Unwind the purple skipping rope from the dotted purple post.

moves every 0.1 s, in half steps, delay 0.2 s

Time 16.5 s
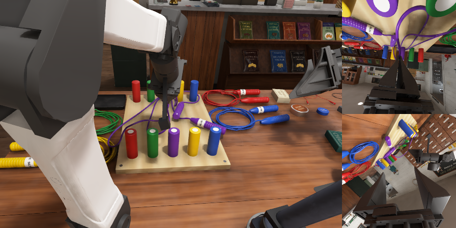C533 R583566380408539511467442426075 L498577388507572569401500510003

L396528506502532501500
L392540491500532500500
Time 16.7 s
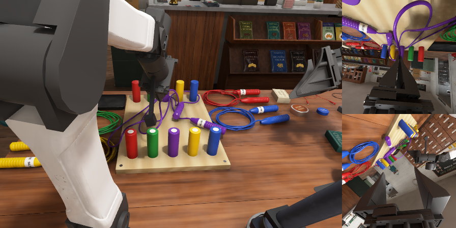C533 R583566380408539511467442426075 L492578391513571569402500518003

L403556483497528503500
L416570478492524503500
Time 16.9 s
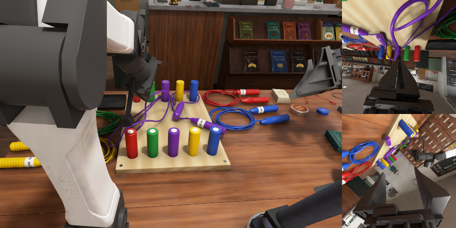C533 R583566380408539511467442426075 L481580392520571568404500529003

L432576476490520502500
L450574475490518502500
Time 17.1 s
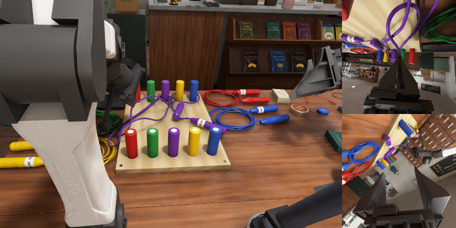C533 R583566380408539510467442426075 L472585390525572565407499537004

L463560481492512503500
L471546487495508502500
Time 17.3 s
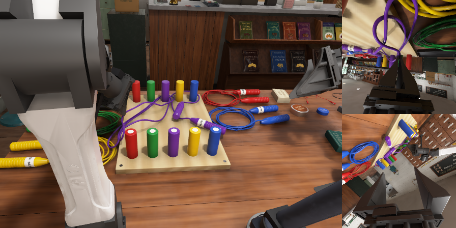C533 R583566380408539511467442426075 L466592388529574560410500543004

L484528493497506501500
hold
